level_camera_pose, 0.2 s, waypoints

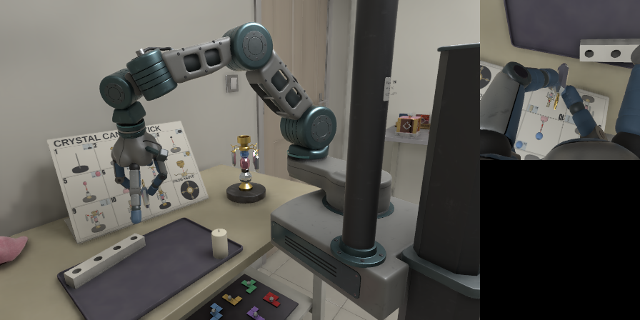R -254 263 679, -5 97 26, -99 -1 -15, 12, tips 0 -15 157, 120 0 142, 0 16 158, -119 0 143. Base. Camera 421, -1 28 96, 100 4 0
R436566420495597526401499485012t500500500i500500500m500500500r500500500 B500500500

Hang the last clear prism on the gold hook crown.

R445564431496597525401500484000t500503499i501500500m500495497
